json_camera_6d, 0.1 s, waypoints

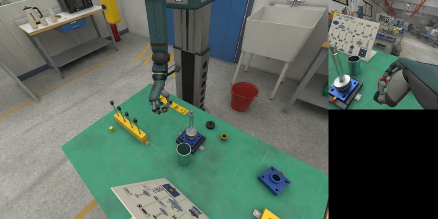R 5 6 700, 43 82 38, -70 57 -44, 12, tips 18 27 107, 17 65 108, 6 45 63. Base. Camera 645, -11 -68 -72
{"arm": {"position": [0.005, 0.006, 0.700], "rotation": [0.574, 0.076, -0.816, -0.696, 0.570, -0.436], "gripper": 0.012, "thumb": [0.018, 0.027, 0.107], "index": [0.017, 0.065, 0.108], "middle": [0.006, 0.045, 0.063]}, "base": [0.000, 0.000, 0.000]}

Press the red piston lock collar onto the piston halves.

{"arm": {"position": [0.031, -0.008, 0.651], "rotation": [0.600, 0.046, -0.799, -0.657, 0.597, -0.460], "gripper": 0.000, "thumb": [0.018, 0.033, 0.104], "index": [0.019, 0.058, 0.105], "middle": [0.006, 0.045, 0.063]}, "base": [0.000, 0.000, -0.001]}
